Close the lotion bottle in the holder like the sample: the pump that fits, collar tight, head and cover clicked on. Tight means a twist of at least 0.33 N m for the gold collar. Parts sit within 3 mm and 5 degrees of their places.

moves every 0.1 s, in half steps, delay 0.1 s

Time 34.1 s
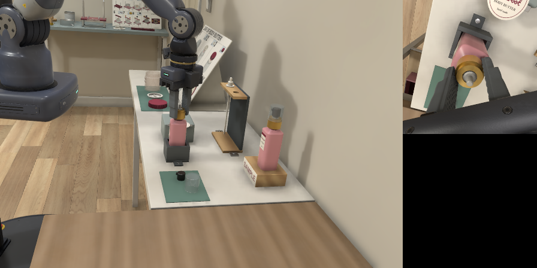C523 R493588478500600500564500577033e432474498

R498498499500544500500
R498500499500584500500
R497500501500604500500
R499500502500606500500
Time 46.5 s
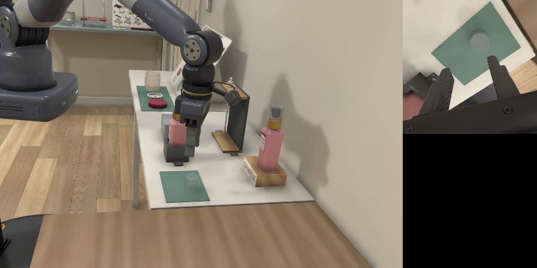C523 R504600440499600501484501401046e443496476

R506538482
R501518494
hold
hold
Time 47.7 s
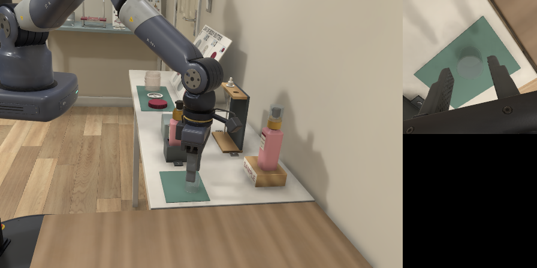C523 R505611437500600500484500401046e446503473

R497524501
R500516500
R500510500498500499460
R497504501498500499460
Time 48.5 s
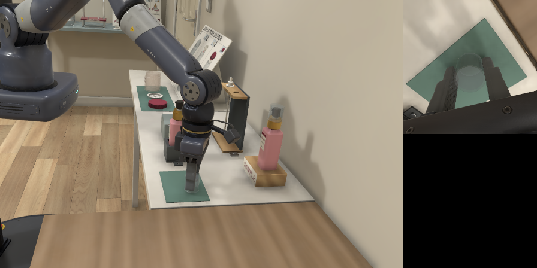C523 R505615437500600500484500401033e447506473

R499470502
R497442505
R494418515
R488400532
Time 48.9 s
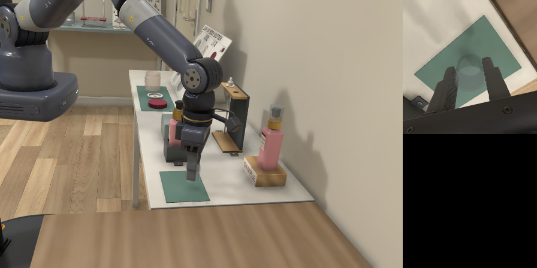C523 R505607438500600500484500401033e445501474

R481394552
R477398570
R475412583
R473422593
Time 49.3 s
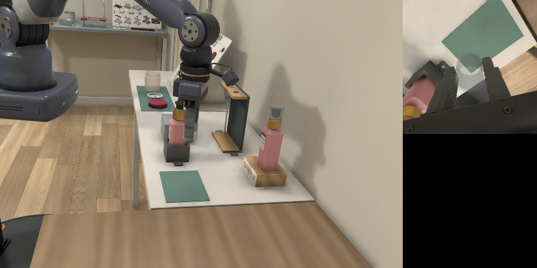C523 R500583453500600499484499401033e435481486

R470434598
R470450598
R471466589
R479486564
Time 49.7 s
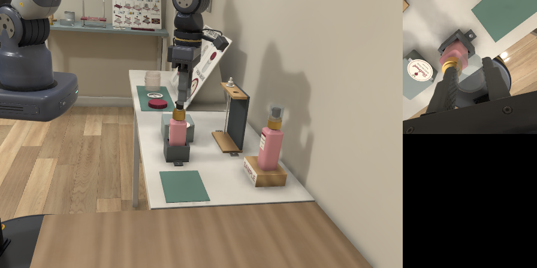C523 R494572473500600499484499401033e426470499

R487500539
R495504516
R500500504
hold
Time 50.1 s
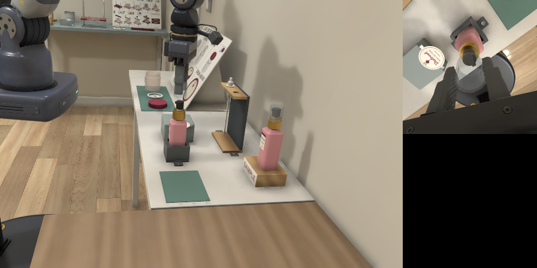C523 R493572478500600500484500401033e424468501

hold
R497510501
R497520501
R500530500
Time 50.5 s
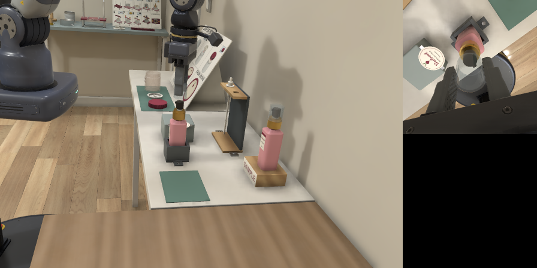C523 R493574478500600500484500401033e425469501

R500534500
R498530499
R498518499501500498500
R498514499
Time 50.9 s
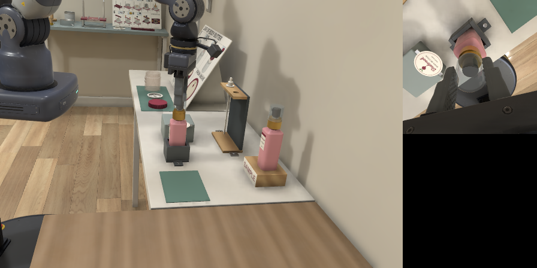C523 R493580478500600500484500401033e428471500

R497512501
R499512502
R500510500
R498514499
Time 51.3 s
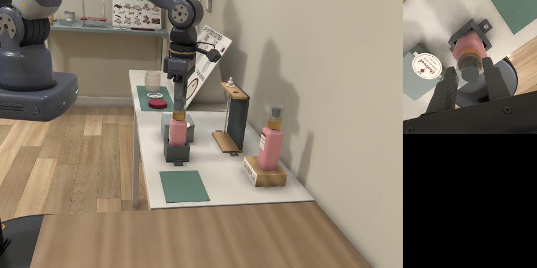C523 R493582478500600500484500401033e429471499

R497518501
R497518501
R499514502
R497506501
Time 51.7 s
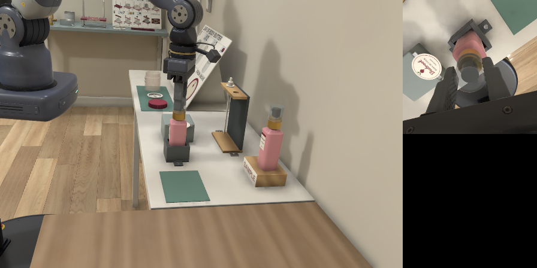C523 R493583478501600500484500401033e429472499

R497496501
R497494501
hold
hold
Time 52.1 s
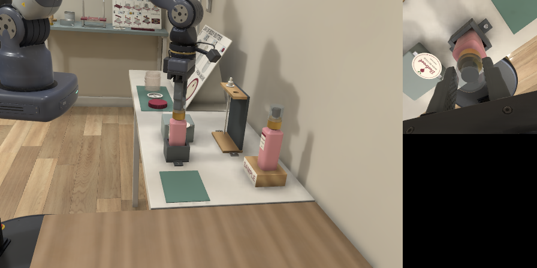C523 R493582478500600500484500401033e429471499

R500496500
hold
R498500499
R498502499500500500512
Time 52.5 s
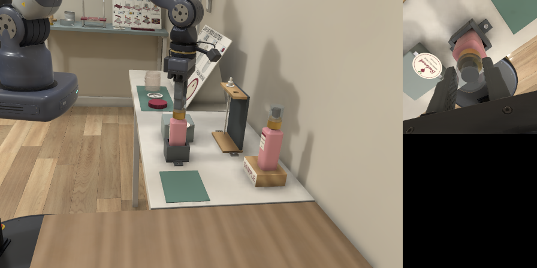C523 R493582478500600500484500401033e429471499

hold
hold
hold
R497498501500500500521
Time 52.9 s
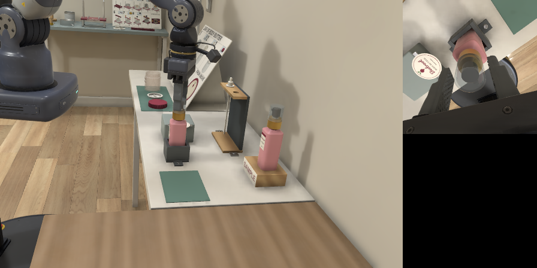C523 R493582478500600500484500401045e429472499

R497486501
R497470501
R497442501
R493420500
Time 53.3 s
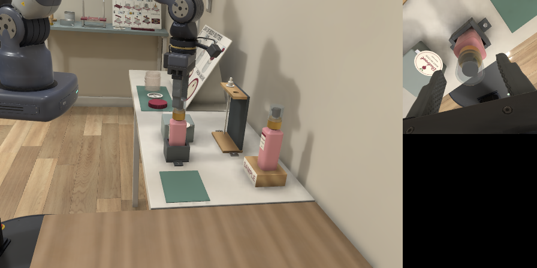C523 R493576478500600500484500401066e426469500

R483410502
R472414504
R472440504
R477468503
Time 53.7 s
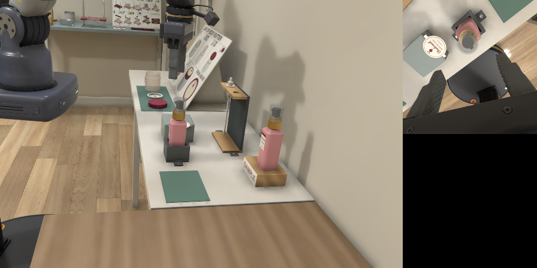C523 R488559479501600500484500401066e416463503

R487488502
hold
hold
hold
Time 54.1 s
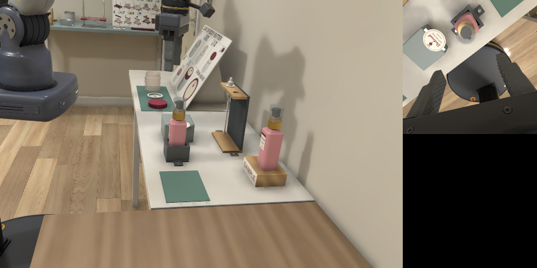C523 R487557479500600500484500401066e414462504

hold
hold
hold
hold
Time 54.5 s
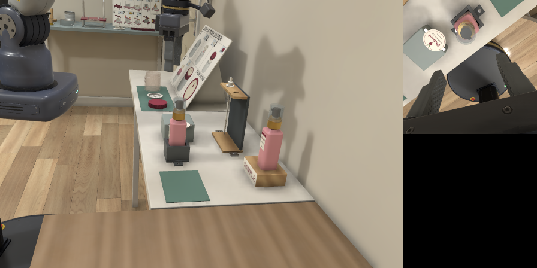C523 R487557479500600500484500401066e414462504

hold
hold
hold
hold
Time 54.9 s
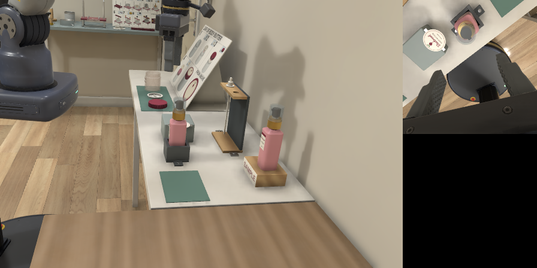C523 R487557479500600500484500401066e414462504

hold
hold
hold
hold
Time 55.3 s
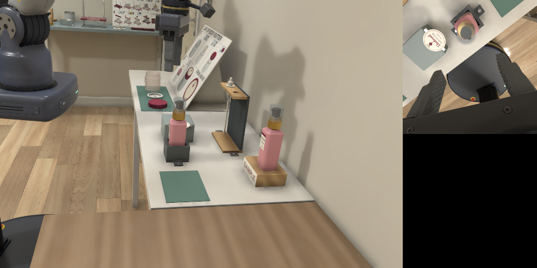C523 R487557479500600500484500401066e414462504

done
